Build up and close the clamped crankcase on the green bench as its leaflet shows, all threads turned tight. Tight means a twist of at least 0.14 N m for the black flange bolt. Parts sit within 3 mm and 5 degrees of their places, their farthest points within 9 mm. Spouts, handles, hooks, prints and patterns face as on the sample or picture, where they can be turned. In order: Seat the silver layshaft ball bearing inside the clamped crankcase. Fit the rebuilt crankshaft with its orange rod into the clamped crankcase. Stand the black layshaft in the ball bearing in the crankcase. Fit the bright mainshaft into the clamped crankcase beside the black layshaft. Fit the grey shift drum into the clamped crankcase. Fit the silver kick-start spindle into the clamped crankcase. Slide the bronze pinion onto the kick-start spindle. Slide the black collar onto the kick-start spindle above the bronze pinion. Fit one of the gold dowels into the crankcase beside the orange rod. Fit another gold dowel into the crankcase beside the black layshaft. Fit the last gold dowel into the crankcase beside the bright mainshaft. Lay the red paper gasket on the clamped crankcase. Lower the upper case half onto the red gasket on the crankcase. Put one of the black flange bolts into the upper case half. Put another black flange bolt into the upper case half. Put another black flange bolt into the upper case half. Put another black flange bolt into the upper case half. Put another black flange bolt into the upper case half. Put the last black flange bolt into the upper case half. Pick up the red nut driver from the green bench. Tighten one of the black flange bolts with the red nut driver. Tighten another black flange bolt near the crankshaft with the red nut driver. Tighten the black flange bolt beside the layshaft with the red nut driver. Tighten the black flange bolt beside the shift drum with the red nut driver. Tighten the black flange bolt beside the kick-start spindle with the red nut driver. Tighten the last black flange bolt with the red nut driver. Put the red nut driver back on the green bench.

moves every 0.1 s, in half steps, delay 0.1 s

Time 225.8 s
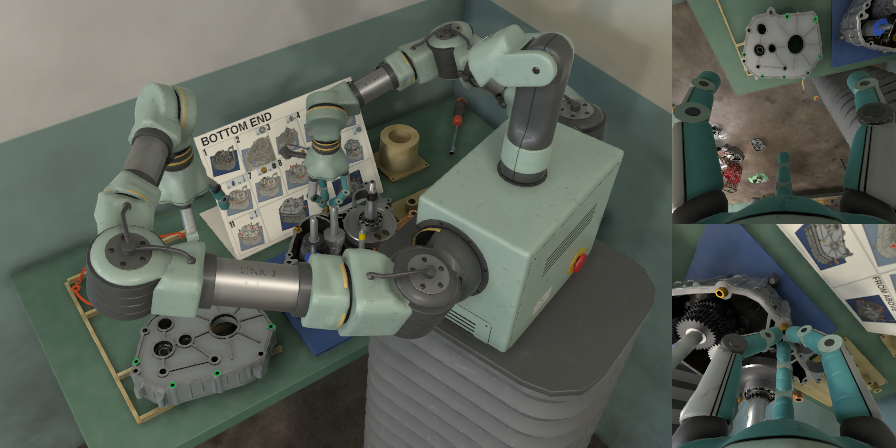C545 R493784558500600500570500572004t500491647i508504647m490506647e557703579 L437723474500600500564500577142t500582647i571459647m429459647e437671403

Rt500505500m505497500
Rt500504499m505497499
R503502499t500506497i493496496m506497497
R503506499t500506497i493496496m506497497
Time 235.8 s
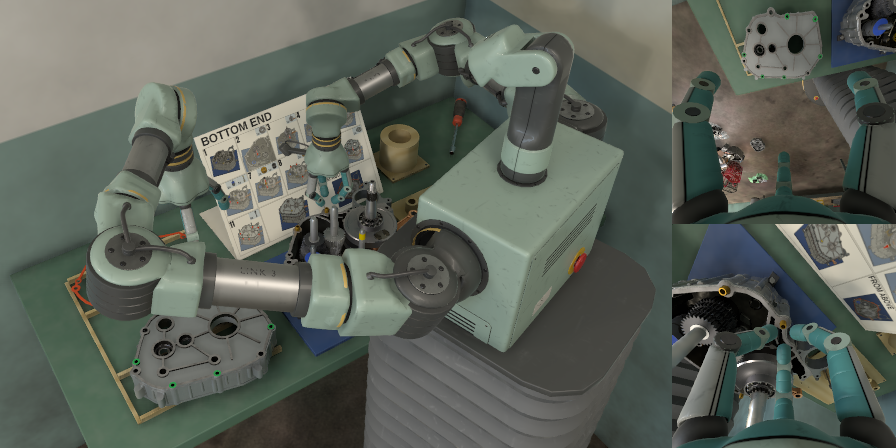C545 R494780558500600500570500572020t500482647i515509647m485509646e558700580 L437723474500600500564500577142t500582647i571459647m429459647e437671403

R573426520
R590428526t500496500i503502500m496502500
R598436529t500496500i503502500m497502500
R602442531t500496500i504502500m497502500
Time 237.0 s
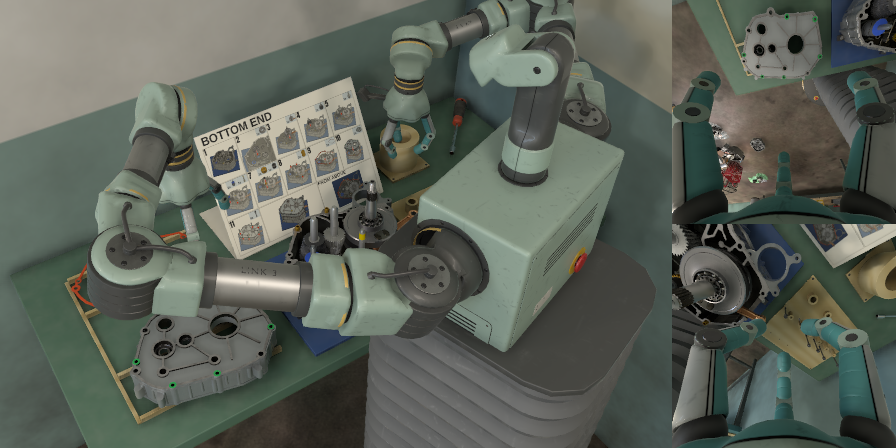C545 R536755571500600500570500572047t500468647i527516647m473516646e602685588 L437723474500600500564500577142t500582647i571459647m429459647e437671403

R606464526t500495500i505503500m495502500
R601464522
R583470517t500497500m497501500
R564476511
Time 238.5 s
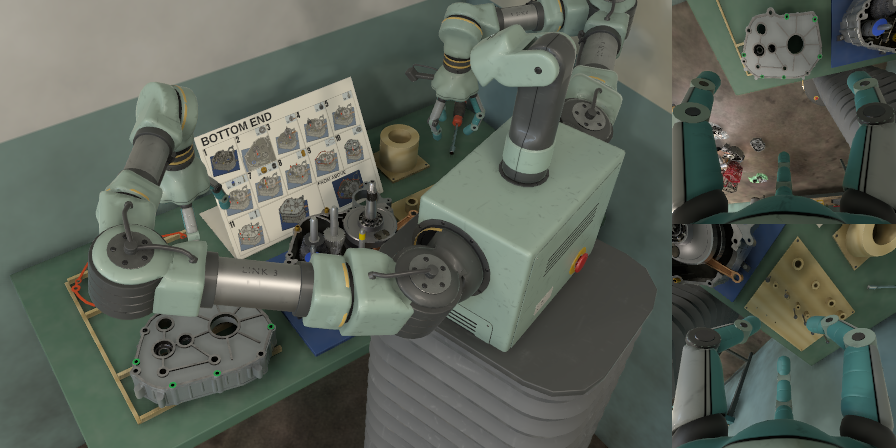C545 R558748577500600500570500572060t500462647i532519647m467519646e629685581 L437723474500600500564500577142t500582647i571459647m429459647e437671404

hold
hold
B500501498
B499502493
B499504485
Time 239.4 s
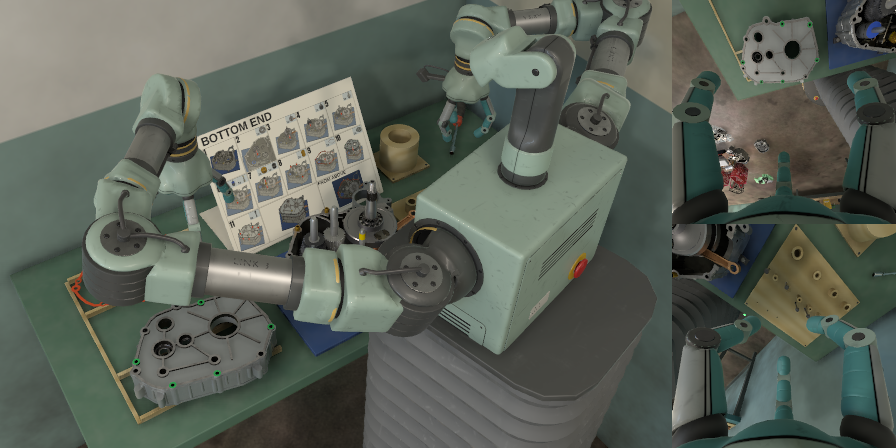C545 R565748575500600500574500567060t500462647i532519647m467519646e636685575 L438723480500600500569500572142t500582647i571459647m429459647e433671409

B496516447
B496518441
R499498497 B495520435
B494522430
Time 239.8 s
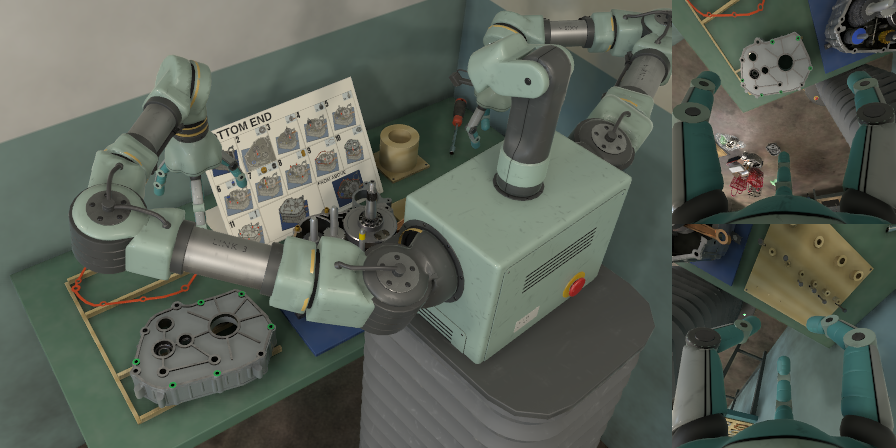C545 R584748566500600500585500553060t500462647i532519647m467519646e655685551 L442723495500600500581500559142t500582647i571459647m429459647e424671429

B494523425
B495524421
B494525418
B494526416
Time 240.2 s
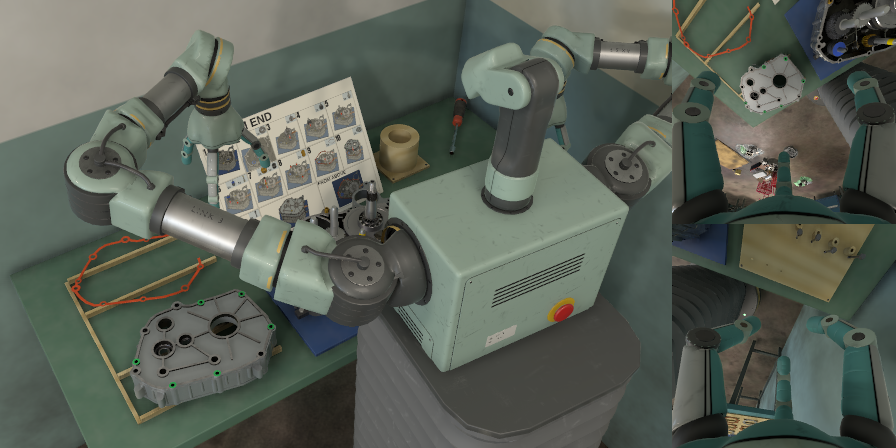C545 R604748551500600500594500533060t500462647i532519647m467519646e671685519 L450723512500600500592500540142t500582647i571459647m429459647e418671453

B494527415
B494527414
B494527414
B494526414
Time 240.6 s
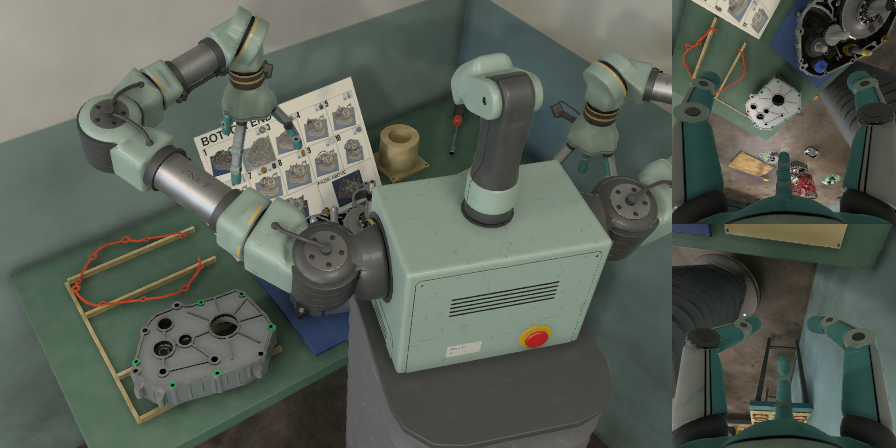C545 R623748529500600500600500509060t500462647i532519647m467519646e679685482 L464723530500600500599500516142t500582647i571459647m429459647e418671480

B494526416
B494525418
B494524421
B494523425
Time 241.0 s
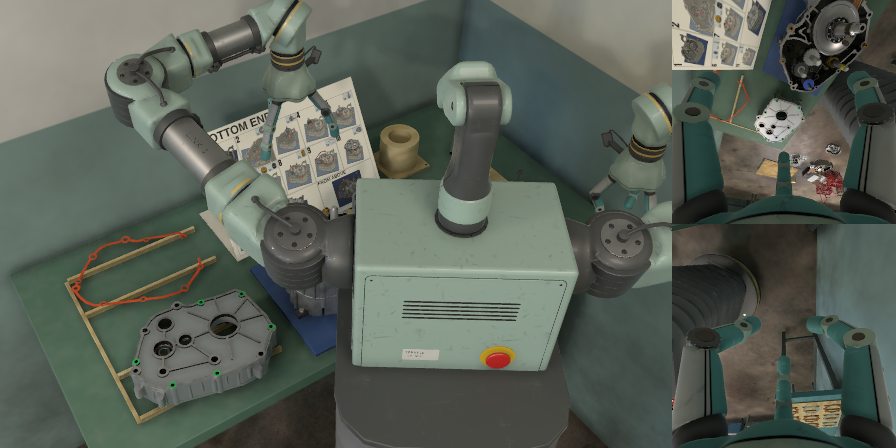C545 R634748507500600500599500487060t500462647i532519647m467519646e680685453 L479723542500600500600500495142t500582647i571459647m429459647e422671500

B495522430
B495520435
B495518440
B496516446
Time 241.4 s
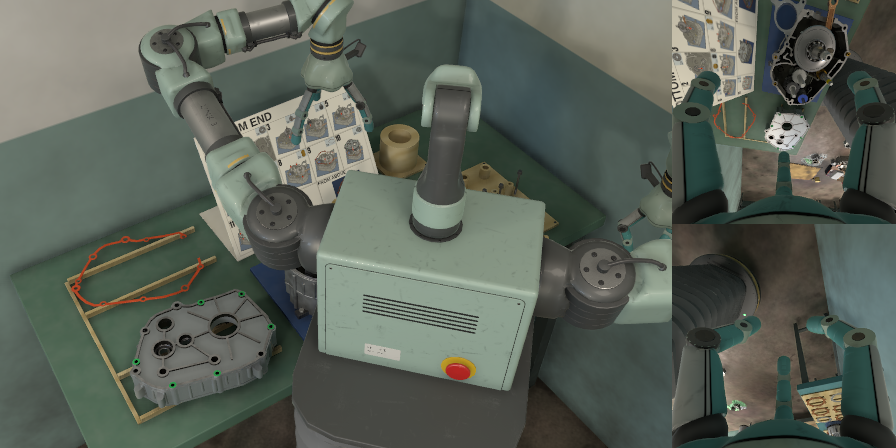C545 R640748481500600500594500465060t500462647i532519647m467519646e672685415 L497723551500600500596500472142t500582647i571459647m429459647e434671525

B497515453
B497512461
B497510468
B498507476
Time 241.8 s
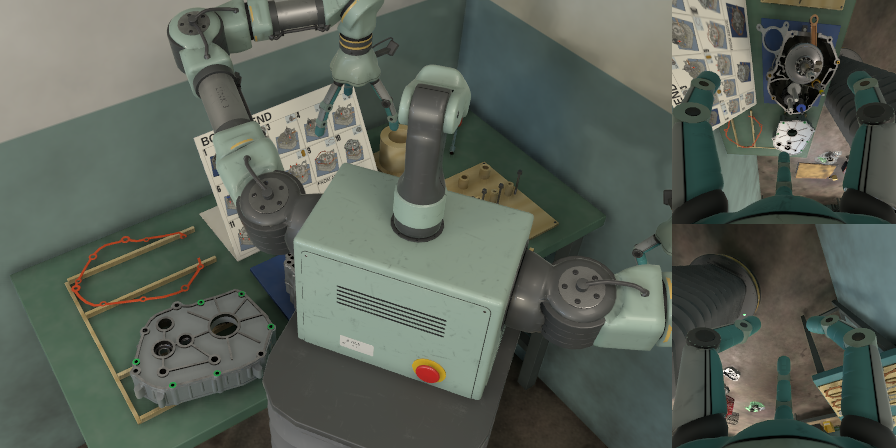C545 R641748466500600500588500453060t500462647i532519647m467519646e664685398 L509723554500600500591500459142t500582647i571459647m429459647e442671536

B498505484
B499502492
hold
hold
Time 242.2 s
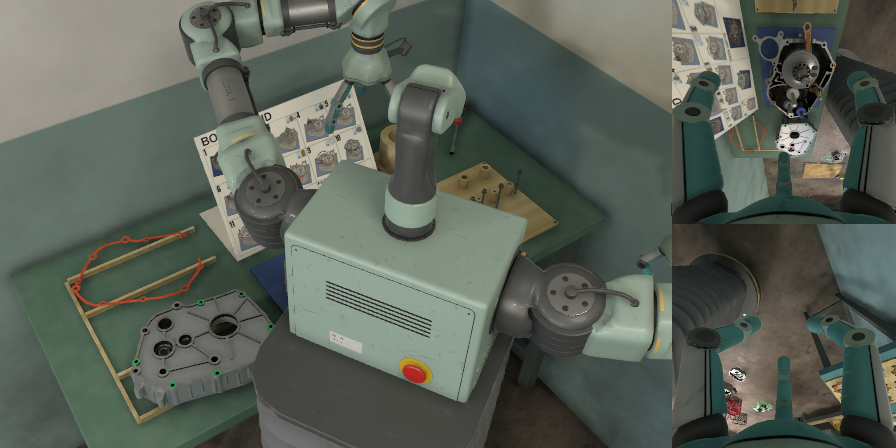C545 R641748461500600500586500449060t500462647i532519647m467519646e662685394 L512723554500600500590500456142t500582647i571459647m429459647e444671538

hold
hold
hold
hold
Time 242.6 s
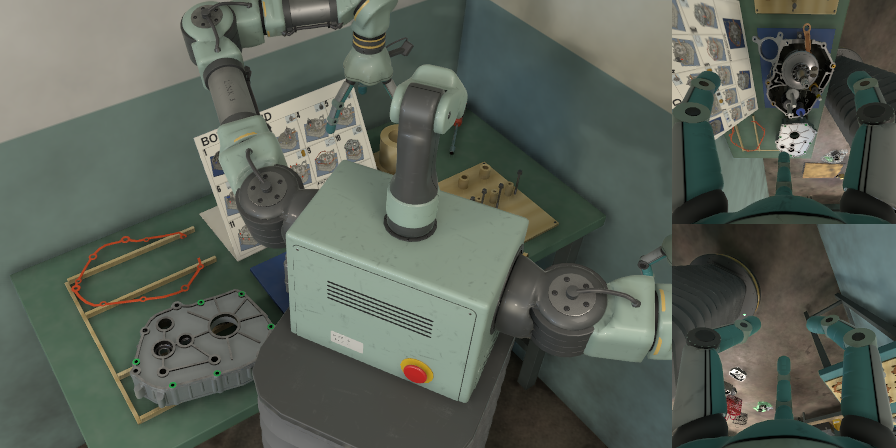C545 R641748461500600500586500449060t500462647i532519647m467519646e662685394 L513723554500600500590500456142t500582647i571459647m429459647e444671538

hold
hold
hold
hold
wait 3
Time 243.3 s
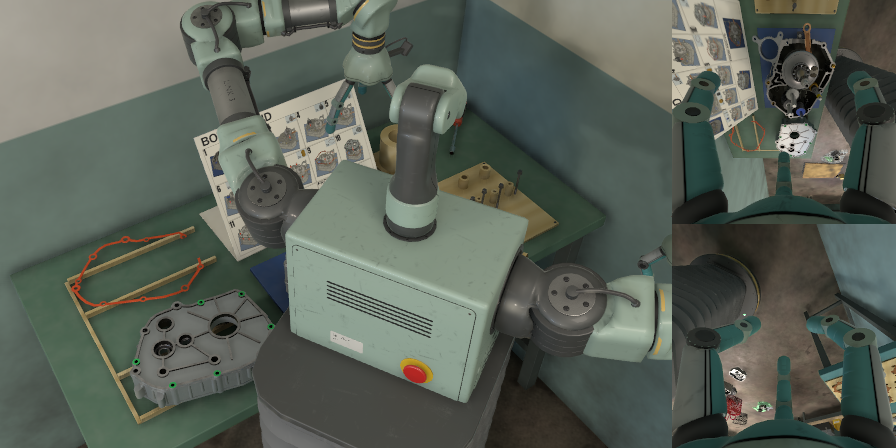C545 R641748461500600500586500449060t500462647i532519647m467519646e662685394 L513723554500600500590500456142t500582647i571459647m429459647e444671538

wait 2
R498502499 L498504499
R498514499e500516506 L498516499e504518501
R498532499e500534506 L498532499e504536501
R499552497e501554504 L497552497e504554501
R499566497e501564504 L499564497e503566503
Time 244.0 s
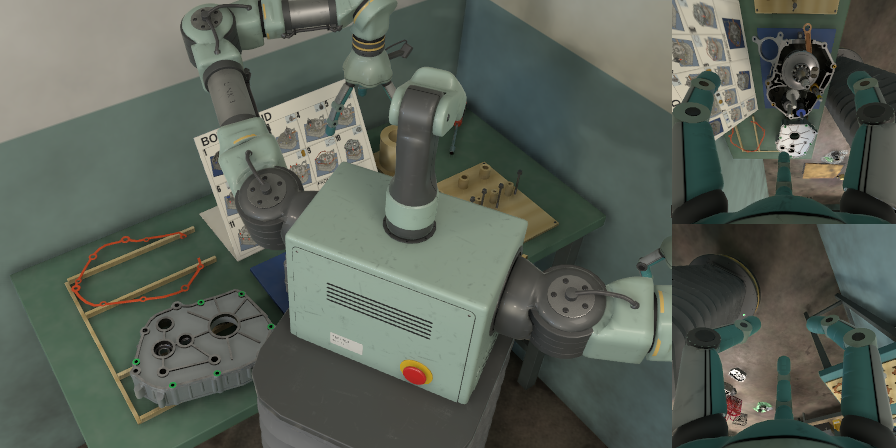C545 R641751461500600500586500449060t500462647i532519647m467519646e662689394 L512726554500600500590500456142t500582647i571459647m429459647e444676538

R499564497e501562504 L499564497e503564503
R498558499e501558504 L498560499e503560503
R496552499e500552506 L496554499e504556501
R496552499e500554506 L497554497e504558501
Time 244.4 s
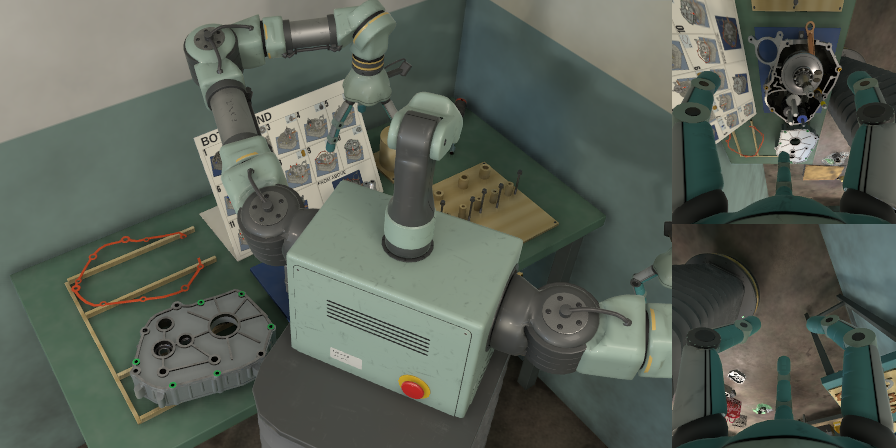C545 R641760461500600500586500449060t500462647i532519647m467519646e662696394 L513735554500600500590500456142t500582647i571459647m429459647e444683538

R496554499e501558504 L497554497e504558501
R498554499e501558504 L499554497e504558501
R498554499e501558504 L498554499e504558501
R499548497e501556504 L498548499e506554502
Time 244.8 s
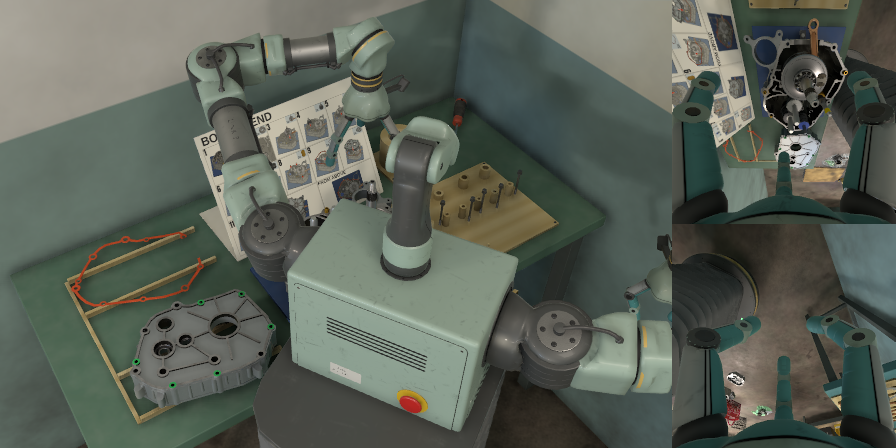C545 R641769461500600500586500449060t500462647i532519647m467519646e662705394 L512744554500600500590500456142t500582647i571459647m429459647e444692538

R499536497e501546504 L498536499e504544499
R499518497
hold
hold
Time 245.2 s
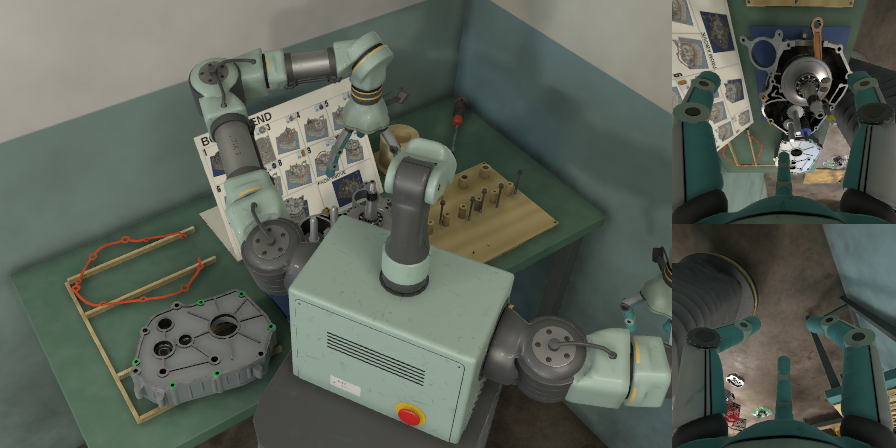C545 R641776461500600500586500449060t500462647i532519647m467519646e662713394 L512751554500600500590500456142t500582647i571459647m429459647e444700538

hold
hold
L486500497500492500500t500498501i497502501m503502501
L470500495500484500500t500491503i489506504m511506504
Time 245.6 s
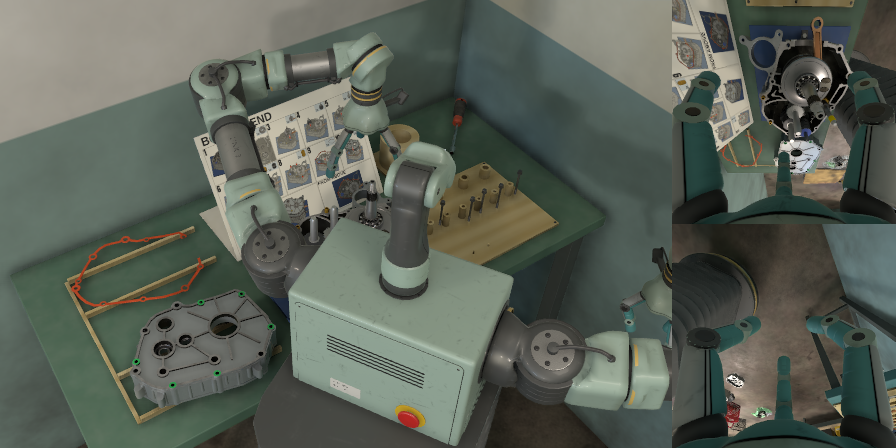C545 R641776461500600500586500449060t500462647i532519647m467519646e662713394 L512751554500600500590500456142t500582647i571459647m429459647e444699538

L447500494500470500500t500496501i495503502m505503502
L427500490500458500500t500484504i479512505m521512505
L414502490500450500500t500502498i503498498m497498498
L408502490500446500500t500502498i504498497m496498497
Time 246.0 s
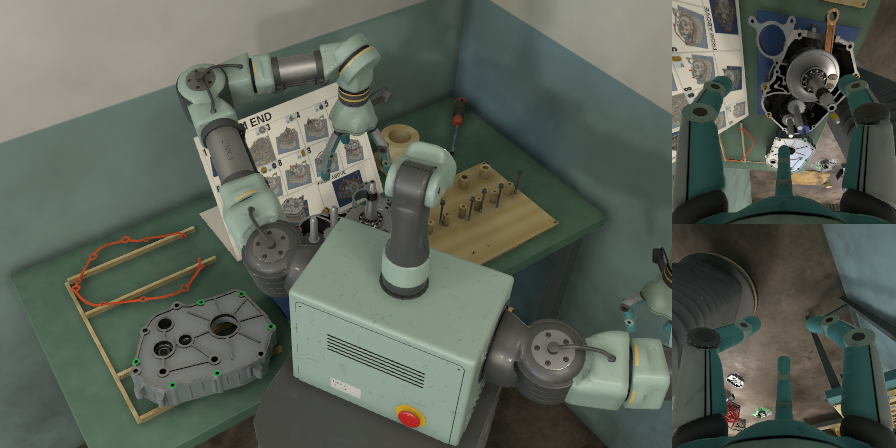C545 R641776461500600500586500449060t500462647i532519647m467519646e662713394 L505751553500600500596500471119t500570650i557467651m443467651e438701536

L408502490500446500500t500504497i508496496m492496496
L408502490500444500500t500497498i502499497m498499497
L409502488500444500500t500495499i499501499m501501499
L409502488500444500500t500494499i497501499m503501499
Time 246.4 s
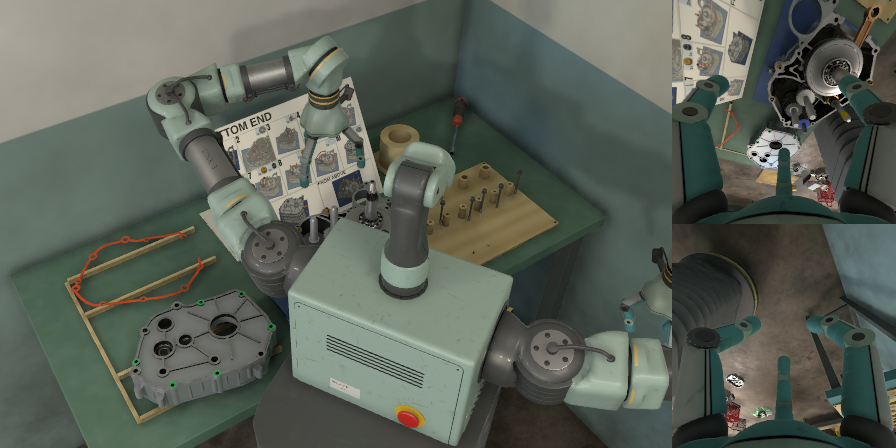C545 R641776461500600500586500449060t500462647i532519647m467519646e662713394 L489752552500600500600500504129t500572647i563464647m437464647e423704528

L409504488500446500500t500496500i496502500m504502500
L409506488500446500500i496502500m504502500
L408508490500446500500t500499500i496502500m504502500
L409508488500444500500t500498500i496502500m504502500
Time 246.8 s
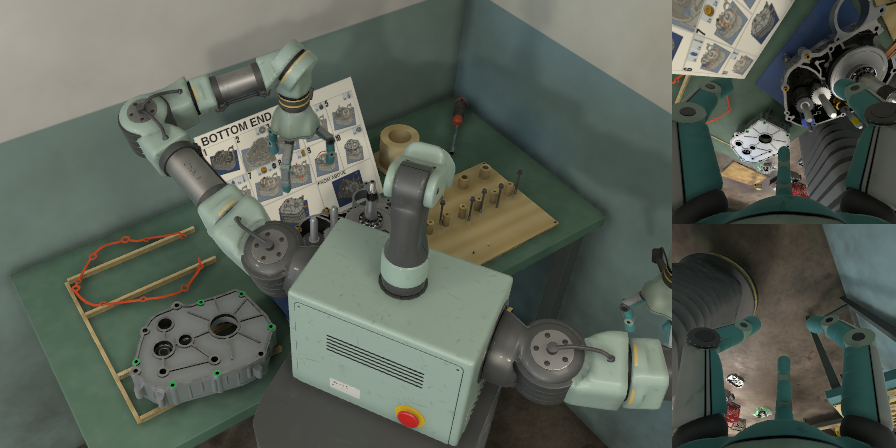C545 R641776461500600500586500449060t500462647i532519647m467519646e662713394 L475753550500600500594500533120t500567646i559466647m441466647e412708520

L410508489500444500500t500498500i496502500m504502500
L410510489500444500500t500497500i496503500m504503500
L410512489499446502500t500497500i496503500m504503500
L411514487499446502500t500493500i496503500m504503500
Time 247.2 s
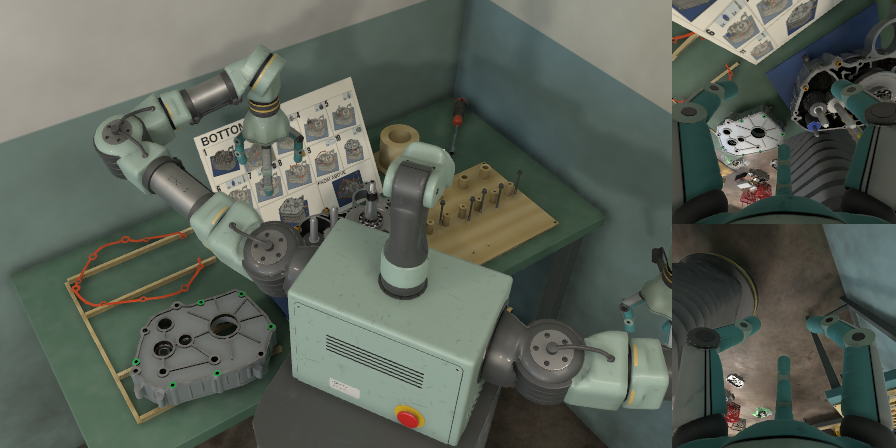C545 R641776461500600500586500449060t500462647i532519647m467519646e662713394 L462755549501600500582499557111t500565646i555468647m445469647e405712513

L411516487499446502500t500497500i496502500m504502500
L411518487500444500500t500494500i495502500m505502500
L411520487500444500500t500497500i495502500m505502500
L413522488500444500500t500494500i496503500m504503500
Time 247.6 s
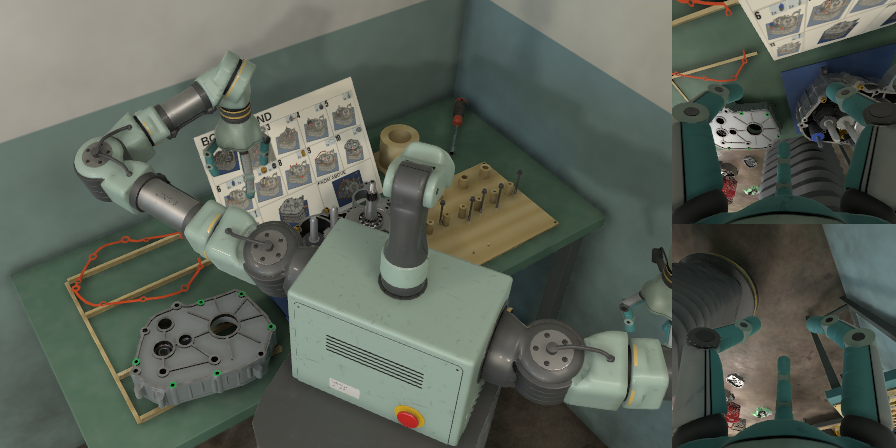C545 R641776461500600500586500449060t500462647i532519647m467519646e662713394 L447758547500600500559500581098t500558646i549472647m451472647e396718502

L415524488500446500500t500498500i496503500m504503500
L415526493500446500500t500494500i496503500m504503500
L418530496500446500500t500498500i495502500m505502500
L420534498499446502500t500494500i495502500m505502500
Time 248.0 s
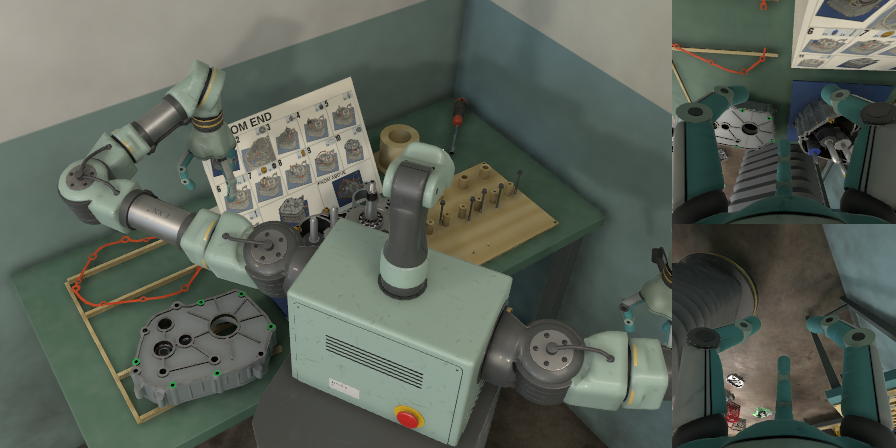C545 R641776461500600500586500449060t500462647i532519647m467519646e662713394 L435762546501600500536500593088t500553646i545474647m455474647e393722495

L421538501499446502500t500497500i496502500m504502500e485524460
L425540502500444500500t500495500i496503500m504503500e487524465
L426542505502444501500t500495500i496503499m504503499e490528469
L427544508500444500500t500495500i496503497m504503497
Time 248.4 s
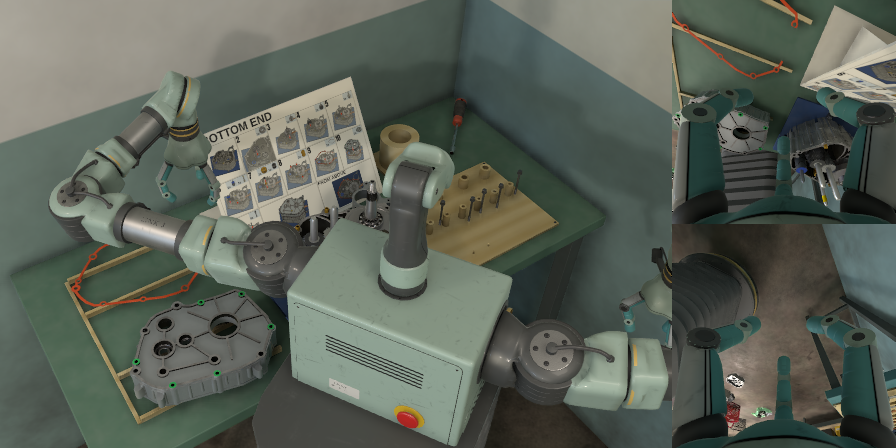C545 R641776461500600500586500449060t500462647i532519647m467519646e662713394 L423768547500600500507500600078t500548646i540477646m460477646e390725488

L428546510500446500500t500495499i496502496m504502496
L431548513500446500500t500495497i495503494m505502494
L433550514502446501500t500494494i496502495m504502495
L433552516502444501500t500495494i496502494m504502494
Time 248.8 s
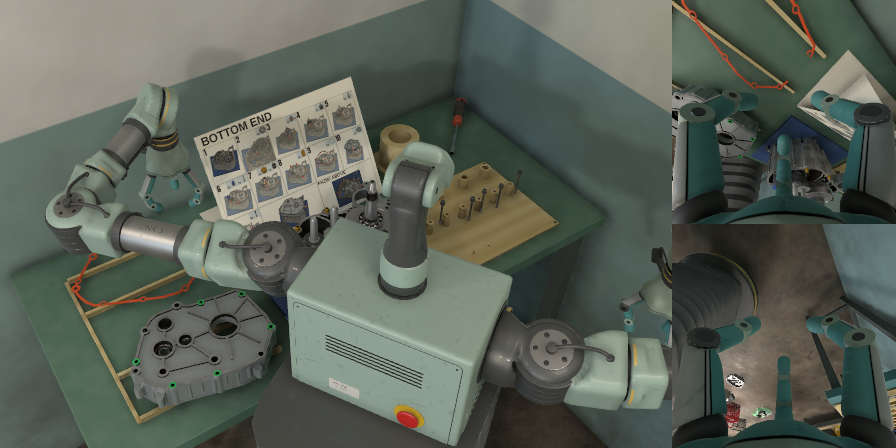C545 R641776461500600500586500449060t500462647i532519647m467519646e662713394 L412775548501600499478501597063t500542644i534481641m466480641e388729484

L434554518501444503500t500496495m503502496
L436554519499444502500t500496495i496502494m504502494
L437556522500446500500t500497496m503502496e505514510
L437556522500446500500t500497497i496502497m504502497e506514513
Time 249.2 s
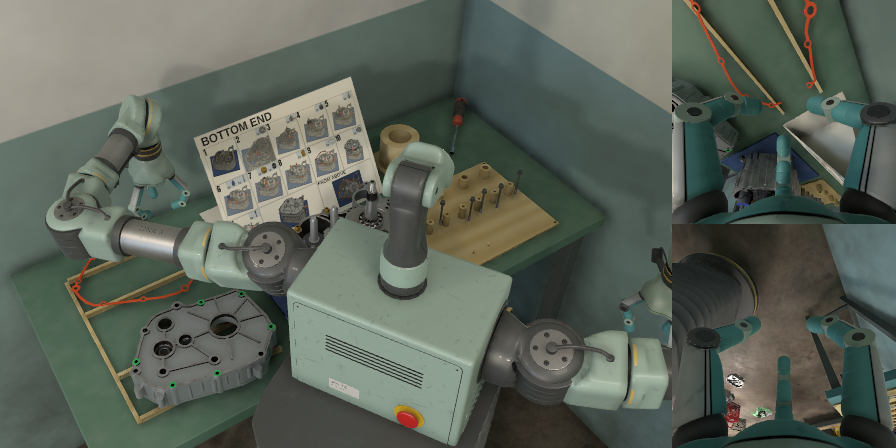C545 R641776461500600500586500449060t500462647i532519647m467519646e662713394 L400785552500600499446501584051t500535636i528484634m472484634e389731483

L437558522502446501500t500498497i497502499m503502499e507516515
L437560522502446501500t500497497i496502500m504502500
L437562522502444501500t500497498i496502500m503502500
L439564522500444500500t500496499i496503500m505503500e511484534
